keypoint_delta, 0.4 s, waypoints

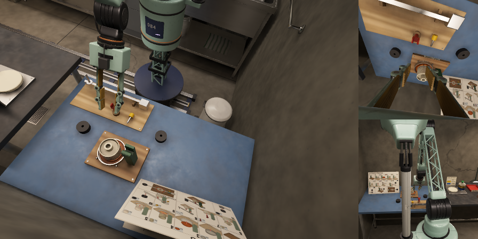R -209 660 396, -11 85 -52, 98 -1 -22, 54. Camera 830, 12 88 46, 99 -13 0

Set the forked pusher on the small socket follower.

R504533565486503520480505500
